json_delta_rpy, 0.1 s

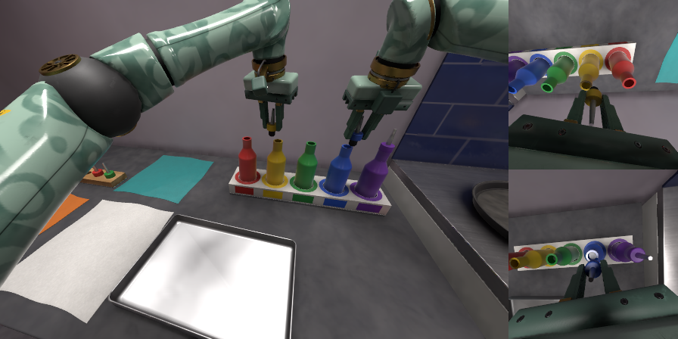R 647 -146 1077, 26 4 -96, 13 -99 0, 27. L 662 56 1080, 25 -8 -97, 31 95 0, 27. Base. Camera 225 17 1234, 81 16 -57, 20 -98 0

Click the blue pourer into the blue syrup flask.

{"right": {"position": {"x": 3.2, "y": 0.6, "z": -0.5}, "grip": 0.00}, "left": {"position": {"x": 0.1, "y": -3.5, "z": -1.0}, "rotation": {"roll": 0.0, "pitch": 0.1, "yaw": -0.5}, "grip": 0.01}}
